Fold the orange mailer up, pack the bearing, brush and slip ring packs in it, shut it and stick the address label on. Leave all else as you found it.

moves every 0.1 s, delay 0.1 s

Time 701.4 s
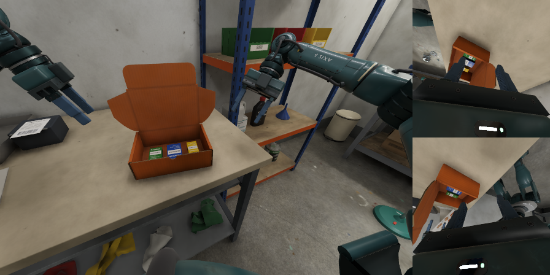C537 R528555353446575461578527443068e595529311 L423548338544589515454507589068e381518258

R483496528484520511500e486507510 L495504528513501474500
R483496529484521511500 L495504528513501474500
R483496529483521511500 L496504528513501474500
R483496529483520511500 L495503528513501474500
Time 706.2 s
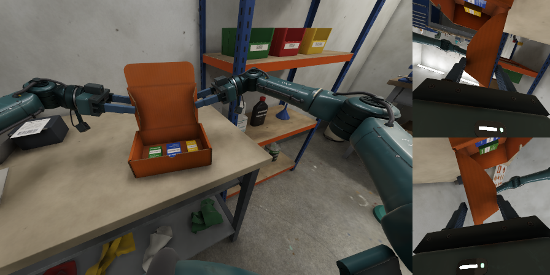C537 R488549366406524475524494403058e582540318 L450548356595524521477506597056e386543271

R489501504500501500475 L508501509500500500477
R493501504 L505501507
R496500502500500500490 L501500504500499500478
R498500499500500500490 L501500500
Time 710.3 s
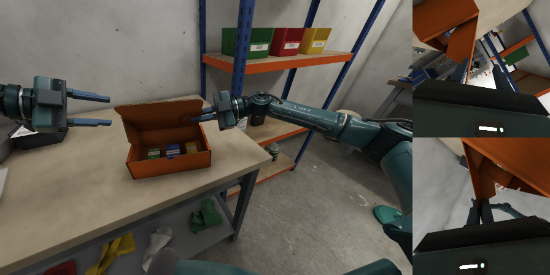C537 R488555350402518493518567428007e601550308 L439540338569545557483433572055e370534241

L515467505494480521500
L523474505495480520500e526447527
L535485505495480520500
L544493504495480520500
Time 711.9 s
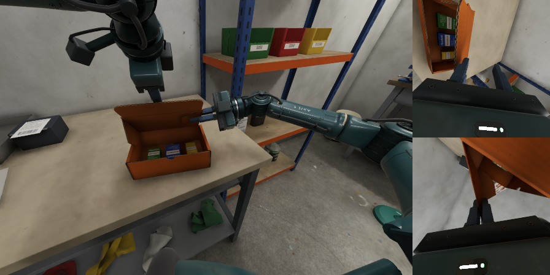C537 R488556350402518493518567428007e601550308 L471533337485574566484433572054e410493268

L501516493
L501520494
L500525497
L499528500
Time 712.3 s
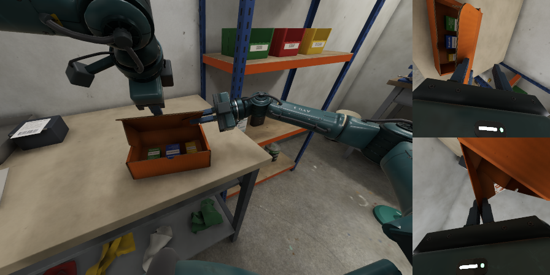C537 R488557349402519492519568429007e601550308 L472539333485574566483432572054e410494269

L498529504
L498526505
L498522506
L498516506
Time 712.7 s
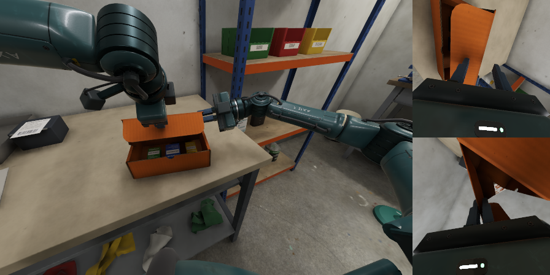C537 R488556350402519493518568429007e601550308 L471548335485574566483433572053e409497272

L498511505
hold
L499503502
hold
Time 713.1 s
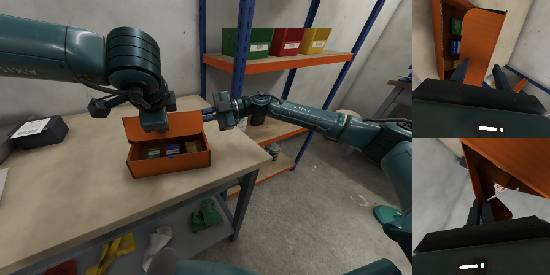C537 R488556350402518493518568428007e601550308 L471551336485574565483433572054e409498273

R500501498 L499503502
R501504496505499502500 L500508502500501500500
R502507492510499503500 L500514502
R502511490514499503500 L500518501e501504503
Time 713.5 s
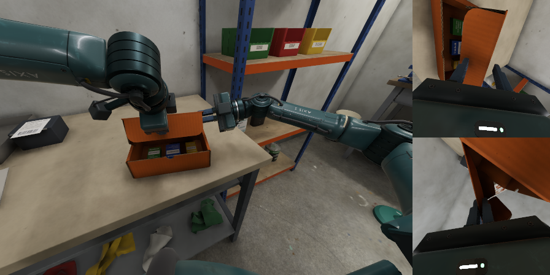C537 R488557349402517495516573434007e603552306 L471553336486574565484433573055e409499273

R502512490515499503500 L500520499
R502514490516498503500 L500520498
R501515491516498503500 L501520498
R501516491517499504500 L501521497
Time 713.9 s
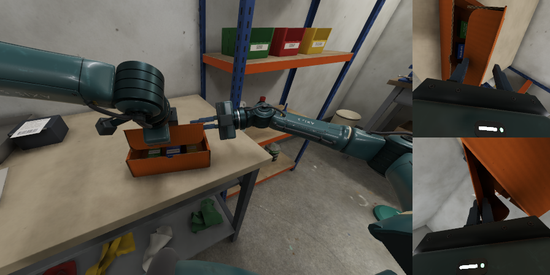C537 R489561346401513498512586450007e605556304 L471560334486575565484433573055e409500275

R501516492516499504500 L502521494500500500507
R500512494510499502500 L504517484
R500505497503498500521 L506511476500500500500
R500500499 L505508480498500500500
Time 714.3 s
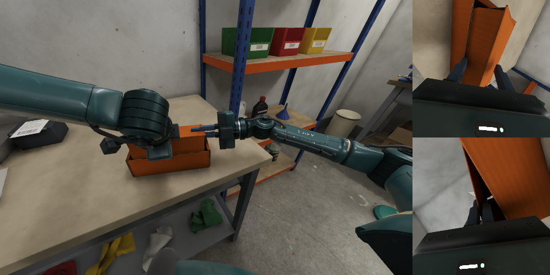C537 R489565344400509501508594467007e606562301 L472568329486575565484434573062e410503277

R500498501 L503505491497500499500
R499498502 L501504497
R502499502 L500503499
R516499504e509495493
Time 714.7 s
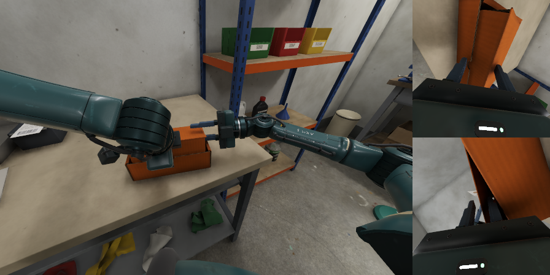C537 R489565344400510499509594467028e606562301 L473569326487576564484435574063e410503277

R531500507e516494486
R539500509e519496482
R538500508e517496483
R531500507
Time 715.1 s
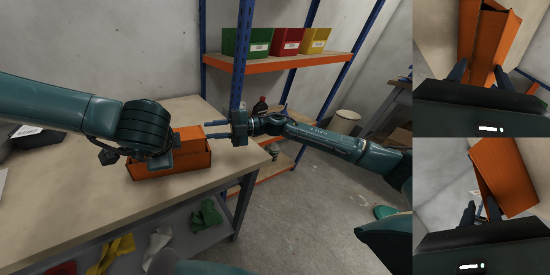C537 R502565347400510499509594467028e611560297 L473569325487576563484435574063e410503277

R522500505
R512500503
R504500501
hold
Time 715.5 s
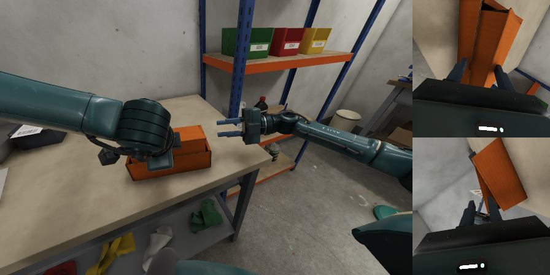C537 R510565348400510499509594467028e615559293 L473570325487576563484435575062e410503277

hold
hold
L501505495497499500500
L503509491495497499500
L503512491493498498500
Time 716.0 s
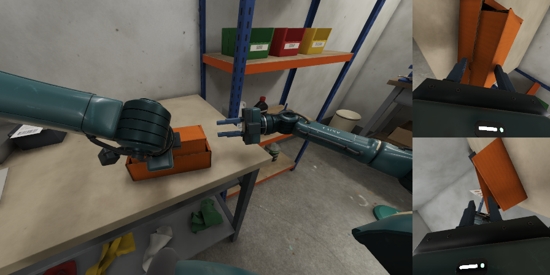C537 R510565348400510499509594467028e615559293 L473571324486578561483437576062e411504278

L502514494493499498500
L500514497493500498500e500505503
L500514498493500499500
L500510499494500499500
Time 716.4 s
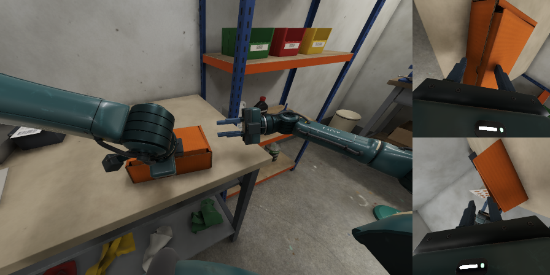C537 R510565348400510499509594467028e615559293 L474576322487584553480445581062e411506279

R500501500 L500509499495500499500
L500507499
L500507500
L500507500
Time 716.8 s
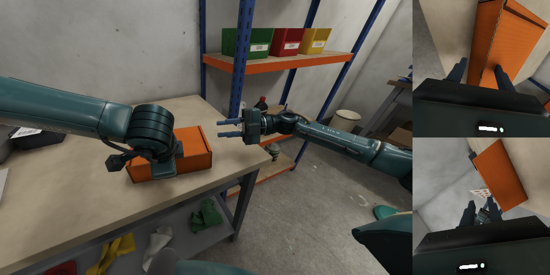C537 R510565348400510499509594467028e615559293 L474579322488586550480449584063e410507280

hold
hold
L501497496
L499485494498500499473
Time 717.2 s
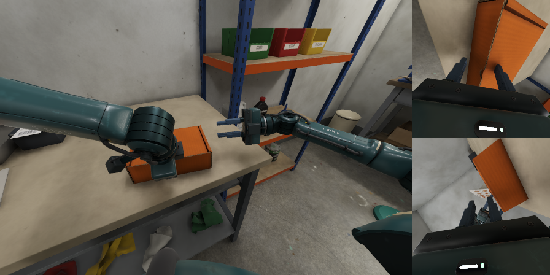C537 R510565348400510499509594467028e615559293 L474579322488586550480448583063e411507280

L490469495500499500500
L478460498503497502500
L465464505505496504500
L457472511506495505500
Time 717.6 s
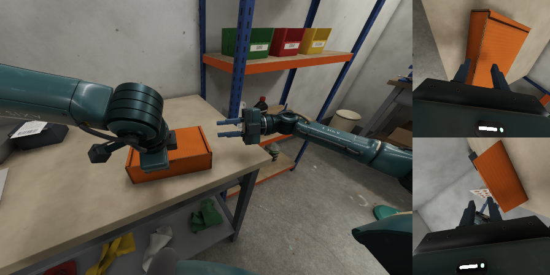C537 R510565348400510499509594467028e615559293 L470568320486585551479448582042e406503274

L452476513507494505500e476495474
L451477513507494506500e478496474
L450480513507494506500e478500475
L449485513507494505500
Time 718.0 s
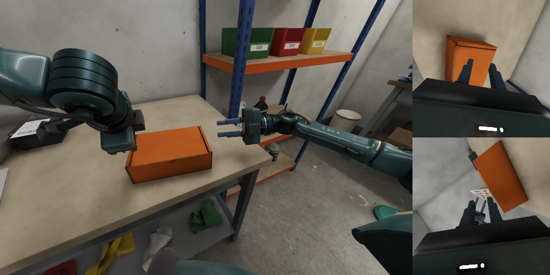C537 R510565348400510499509594467028e615559293 L451557325476579557477438575036e396501263

L448491511507495505500
L447497510506495505500
L447502509506495505500
L447506508506495504500e479516478
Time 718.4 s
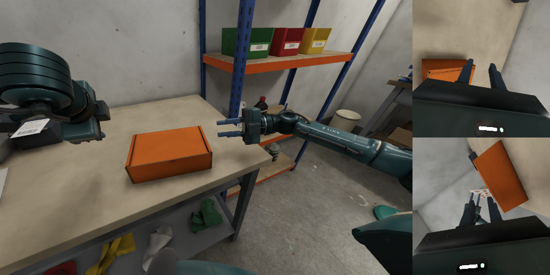C537 R510565348400510499509594467028e615559293 L429552330466571562476430567036e385505254

L448507508506496504500e481517478
L447506508506496505500e483518479
L447507508505495505500e485518481
L447507507505495504500e486518481
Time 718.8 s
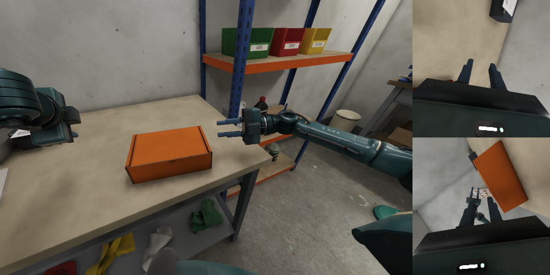C537 R510565348400510499509594467028e615559293 L407555334458563566477423559036e377512244

L448506507506496504500e488518482
L447506507506496504500
L447506508506495505500
L447506508506495505500
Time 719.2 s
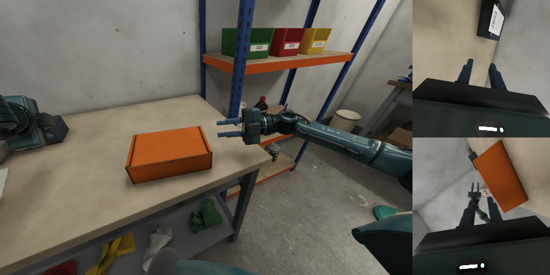C537 R510565348400510499509594467028e615559293 L382558338450554567478416550036e371522235

L448506507506496504500
L449506506505496504500
L458505505504496504500
L470503504503497503500
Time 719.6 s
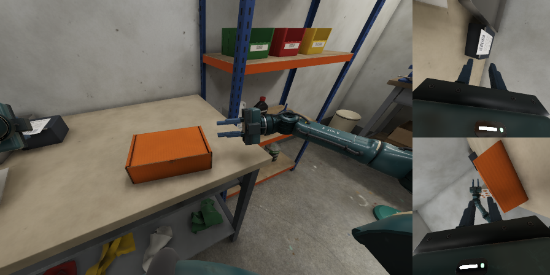C537 R510565348400510499509594467028e615559293 L363560341443546568480412543036e369526232

L485501502
L495500501
L500500500
hold
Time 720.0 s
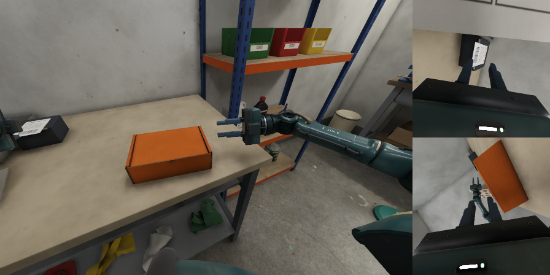C537 R510565348400510499509594467028e615559293 L354561342440543568481410540036e368528232

L501501500
L500506502
L499512505
L497519509
L495522512
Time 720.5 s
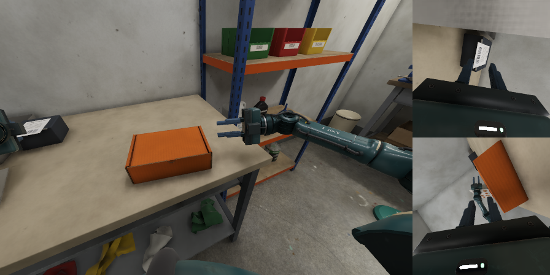C537 R510565348400510499509594467028e615559293 L354566344440543568481410540036e369529234

L490516517
L485507520501500500500
L486502518
L489501513
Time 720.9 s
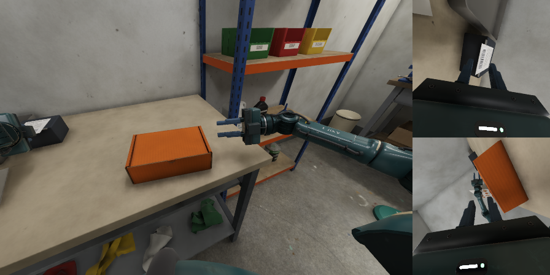C537 R510565348400510499509594467028e615559293 L349570351440543568481410539036e370530241

L494499507
hold
hold
L500500499500500500464
hold
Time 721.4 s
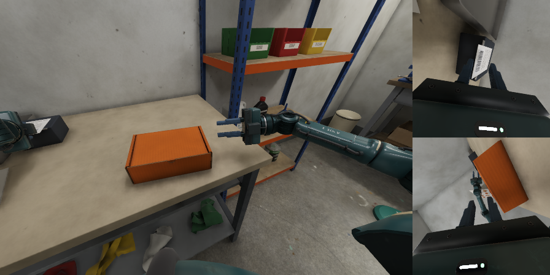C537 R510565348400510499509594467028e615559293 L347570353440542568481410539036e371530243

hold
hold
hold
hold
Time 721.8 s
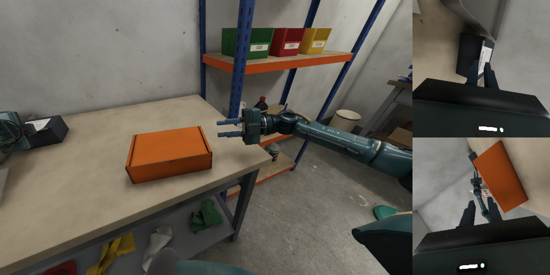C537 R510565348400510499509594467028e615559293 L347570353440542568481410539004e371530243

hold
hold
R496499502502498496472 L500491500
R492498503505496491500 L501478499
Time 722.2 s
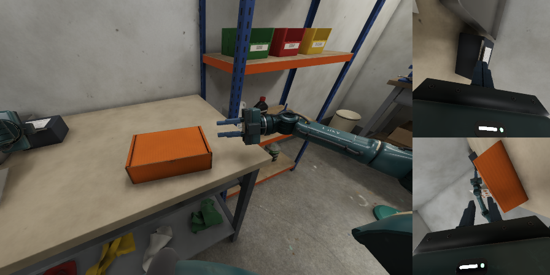C537 R510565348401510499510594467028e614559293 L347570353440542568481410539000e371529242

R487496505508493486500 L506462499
R484495506510490483500 L513455498
R483495507511489481500 L528463497e503485497
R483495507511489480500 L542477495500502500500e504485499
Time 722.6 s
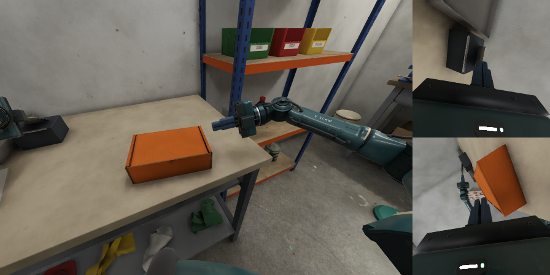C537 R505564350404528491529593479000e609555300 L350556353440542568481410539000e371526241

R484495508512489479500 L550490494
R484494509512489480500e467472525 L552497493500502500500
R484495509511490480500 L553501493500503500500
R485494509511490481500 L553500493
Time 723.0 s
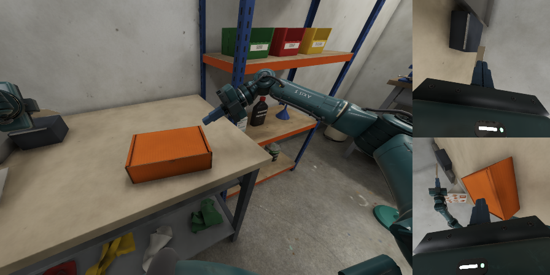C537 R498561353419556484557582501000e596545312 L369550350442542570482410540000e373521242

R487495507509492484500 L554501494500502500500
R491496506507494488500 L554501494500502500500e512487519
L553501493500503499500
R499499501501499498500 L553500493
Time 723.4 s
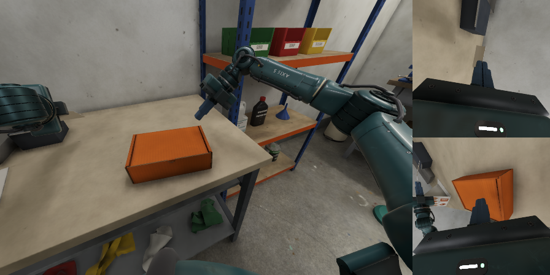C537 R492559357438576484574565519000e582535318 L395550346445542572484410540000e378516250

R500501500500500500500 L553501493499502500500
R500500500 L554501494500502500500
L553501493500503500500e525487527
L553500493500503500500e529486528
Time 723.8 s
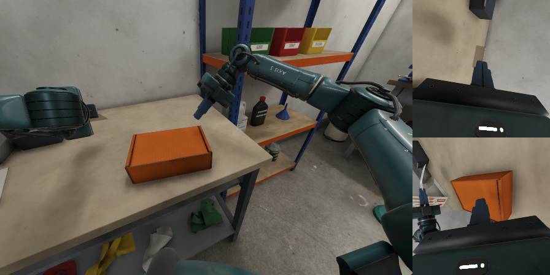C537 R492559357438577484574564520000e582535318 L414551343447543573485410541000e384512259

L553500493500502500500e532487528
L554501493500502500500
L554501493500502500500
L553500493500502500500
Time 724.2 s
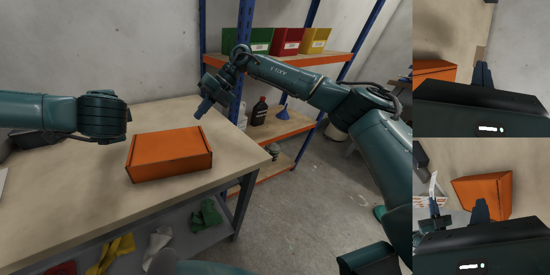C537 R492559357438577484574564519000e582535318 L439551339450542575487410541000e401507273

L553501493500503500500e541493523
L553500493500503500500e548483515
L554500493500503500500e555475508
L552500493e553480505
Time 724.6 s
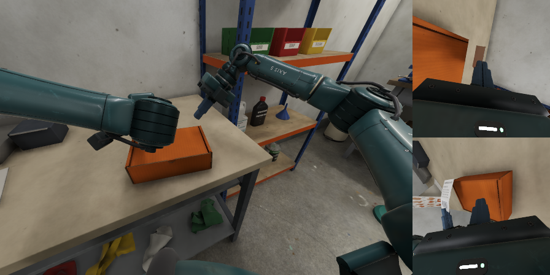C537 R492559357438577484574564519000e582535318 L462551336452542577488410542000e422500280

L542500494500502499500e543487503
L530500496e531489499
L516500498e518492497
hold
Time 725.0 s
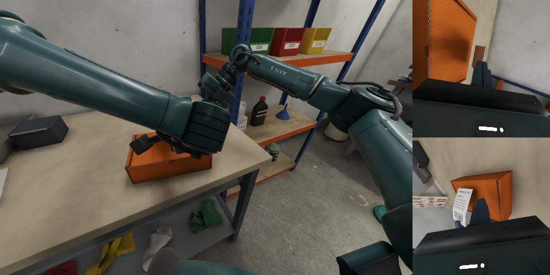C537 R492559357438577484574564519000e582535318 L477552334454542578488410542000e434496281

hold
hold
hold
hold
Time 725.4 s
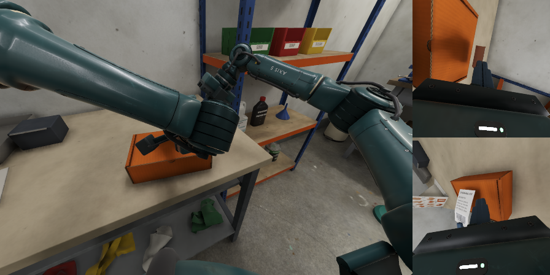C537 R492559357438577484574564519000e582535318 L478552334454543578488410542000e436495280

L501510506
R498501499 L502521509
R489504497 L504529500
R478507493 L504530488
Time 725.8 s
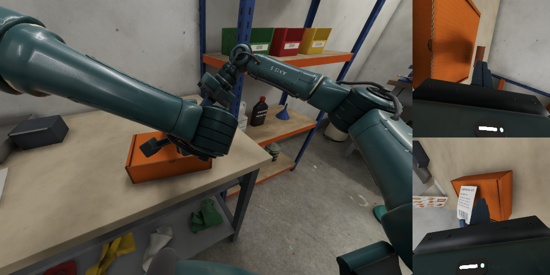C537 R492559357438577484574564519000e582535318 L479556336454543578488410542000e437498282

R465512488 L504530485
R457517486 L503528489
R462519488e478504506 L502518495
R474516492e484502504
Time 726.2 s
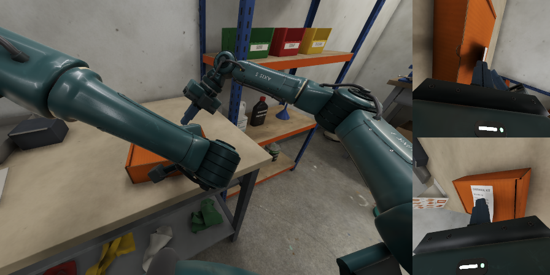C537 R476565352438577483574564520000e572537321 L480569330454543578489410542000e443504287

R487510496 L500500500
hold
hold
hold
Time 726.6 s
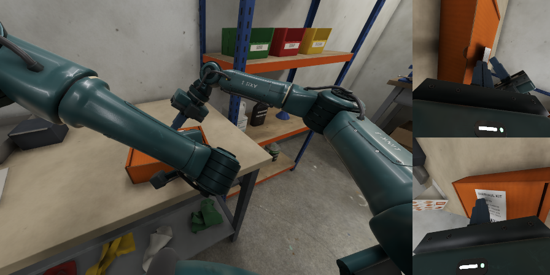C537 R471569350438577484574564519000e570538322 L480570330454543578488410542000e442504287

hold
hold
R501499501
hold
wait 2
